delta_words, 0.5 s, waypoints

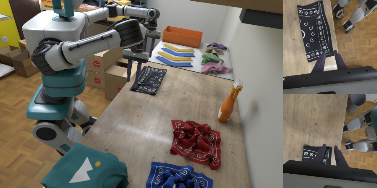R -4 532 863, -7 98 -19, -94 0 33, 36. L 81 501 1161, -7 98 -19, -94 0 34, 36. Base. Camera 1466, 5 58 81, 100 -9 0

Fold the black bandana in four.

R right 0 tipaway 0 L left 1 away 1 tipaway 0 B500500556
